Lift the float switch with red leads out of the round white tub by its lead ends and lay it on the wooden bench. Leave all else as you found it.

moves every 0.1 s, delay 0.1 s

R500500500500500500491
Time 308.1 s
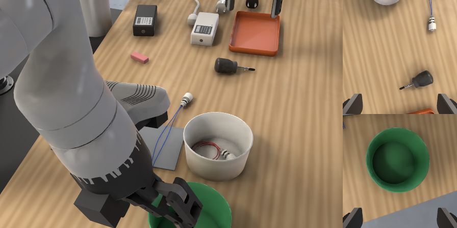C542 R497611317530595511587478456086e413488329 L542602432496597476413509549085e489493497

R502498505500501499500
R505496512500502498472
R511492525501504497500
R516490537501506496460
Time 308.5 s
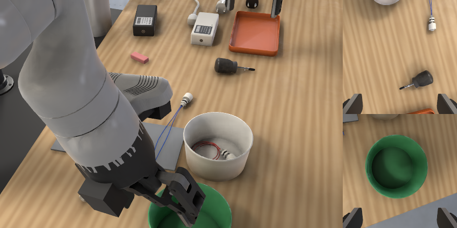C542 R499609323533594511585476453081e413487332 L542602432496597476413508549085e489493497

R519490543501507495461
R519494544501507495500
R518497541501506495478
R516500540502506495500
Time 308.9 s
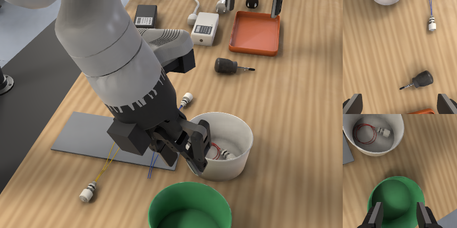C542 R507606340539591509578472445039e413486339 L542602432496597476413508549085e489494497

R516502535501506495490
R514505534501505496500
R513506532501504496497
R512507528501504497500
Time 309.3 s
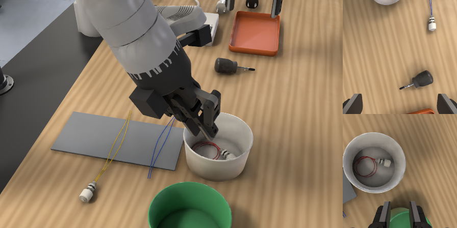C542 R514608357546588507571468437021e418486347 L542602432496597476413508549085e489494497

R511507525500503497500
R508507518500502498500
R504504512500502498500
R503502505
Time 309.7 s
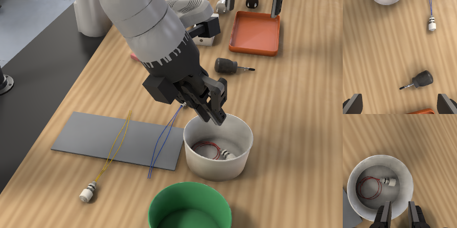C542 R518611366549587505567466434021e423487353 L542602432496597476413508549085e489494497

hold
hold
hold
R500504501501502503500
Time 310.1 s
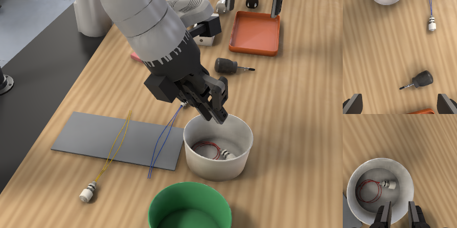C542 R518611366550587505567466434021e423487353 L542602432496597476413508549085e489493497

R501508502501504507497
R502513504501507511500
R501515504500509514500
R502517504500510515500
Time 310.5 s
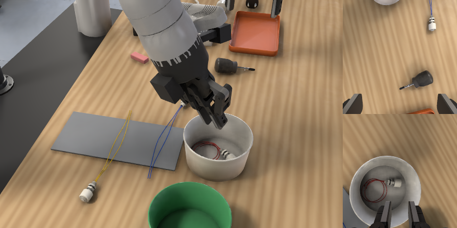C542 R519616368536593502564477427021e432489356 L542602432496597476413508549085e489493497

R502518504501510515494
R502520505501510515500
R502521505501509515500
R502525504501509514500
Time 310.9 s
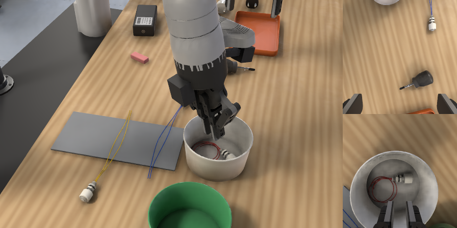C542 R520624370514599500556492417015e447497359 L542602432496597476413509549085e489493497

R502529500501508512500
R501528501501505509500
R500523500500503505500
R500515500
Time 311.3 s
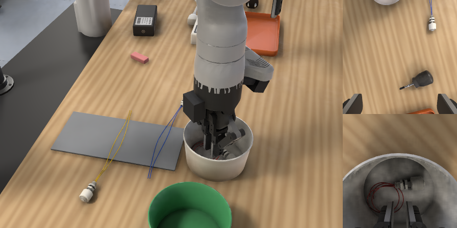C542 R520636370500600500548500413015e460506360 L542602432496597476413509549085e489493497

R500508500
R500503500
hold
hold
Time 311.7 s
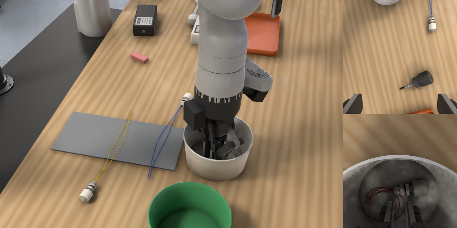C542 R520639370500600500549500413015e462507360 L542602432496597476413509549085e489493497

hold
R500501499500501500500
R501503499
R501505499
R500504500
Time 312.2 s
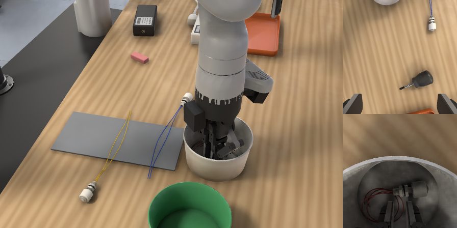C542 R520639370500600500548500412015e462507360 L542602432496597476413508549085e489494497

R500504500
R500505500
R500500500
hold
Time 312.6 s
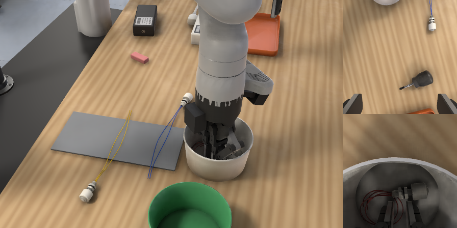C542 R520640370500600500548500412015e463508360 L542602432496597476413508549085e489494497

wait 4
R500500500500500500492
R500500500500500500492
R500500500500500500492
hold
R500501500500500500487
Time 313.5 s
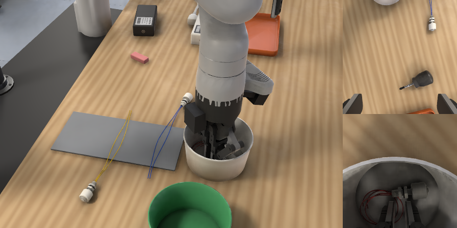C542 R520640370500600500548500412005e463508360 L542602432496597476413509549085e489493497

hold
R499500500
hold
hold
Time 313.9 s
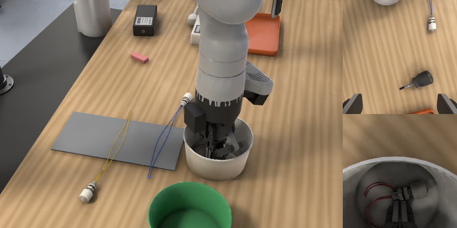C542 R520640370500600500548500412000e462508360 L542602432496597476413509549085e489493497

R498499498498500504500
R494497496495500509500
R492496495493500512500
R491495494492499514500
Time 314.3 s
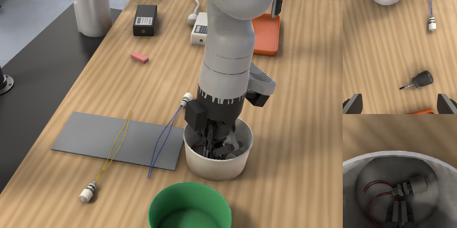C542 R518639369491599495548500412000e464509362 L542602432496597476413509549085e489493497

R493492495493497513500
R496485497495494508500
R499481499500491501500
R501481500505488493500
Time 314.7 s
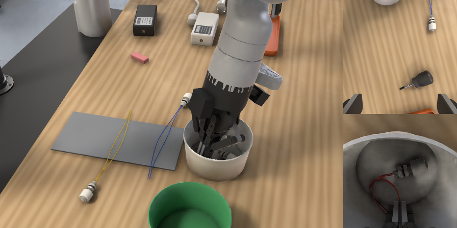C542 R516634367478596486554500416000e469515366 L542602432496597476413509549085e489493497

R503483499508487488500
R503484500509487487500 L500500500500500500489
R502486500509487486500 L497499497498498500500
R502486500509487485500 L492497491495495501467
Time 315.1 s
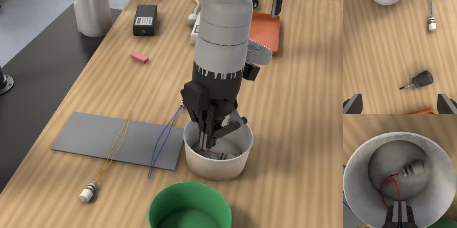C542 R517626367500600496571498430000e454501357 L541602432496597475413509548085e489493497

R502486501510488486500 L485495481490490501500
R503487500510488486500 L478496471486485501500
R502488499509489487500e474490467 L476497464484484501464
R502490500509490488500e479495463 L478500463484485501500
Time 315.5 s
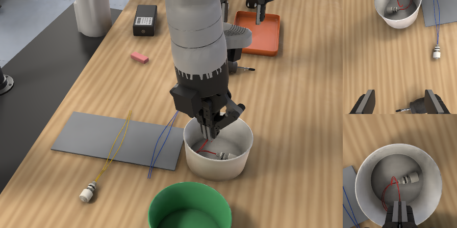C542 R518621367518598510581491442000e444495349 L534601422500591459406514531053e484491500

R502491500508490489500e482499461 L481504464486486501486
R501491500508491490500e484502460 L482505465487488501500
R502491500508491490500e485504461 L484508466488490501500
R502492500508491490500 L487510467490490501500
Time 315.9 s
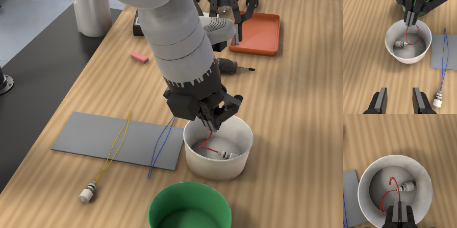C542 R519617367531592524587483453000e435494333 L526602406508581442402516509032e480489501

R502491500509491489500 L488510468491491501500
R502491500509491489500 L489510470491492500500
R502493500507493492500 L493508479494494500500
R501495500505495495500 L495505487496496500500
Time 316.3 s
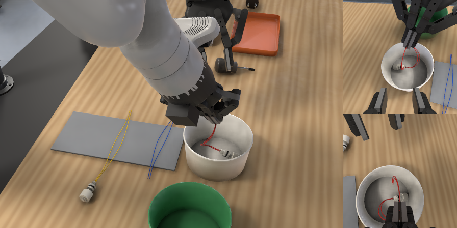C542 R519613368541583539589473463000e429498316 L521607392515574434401514494032e488493498

R500498500503497497500 L497502493
hold
hold
hold
